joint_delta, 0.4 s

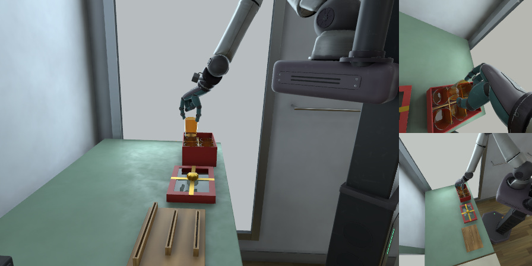R joints 14 58 26 111 27 -26 -48, 540 91 988, 0 -2 -100, 98 21 0, 34, tips 15 13 124, 15 79 125, 7 45 62, -10 42 56, -22 42 51. Torso joints 909. Base. Camera -215 745 1210, 70 -66 -28, -68 -74 3

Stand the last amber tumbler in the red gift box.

R618513493459468546478485t501515498i501485498m500500500r500500500l500500500 B500500500
